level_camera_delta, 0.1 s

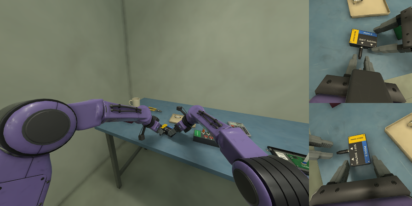R 126 410 554, -44 79 43, 70 0 72, 68. L 29 394 528, 44 78 45, 71 0 -70, 24. Camera 450, 0 37 93, 100 0 0

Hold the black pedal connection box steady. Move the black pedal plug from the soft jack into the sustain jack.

R498504502501500500497 L513528512500500500500
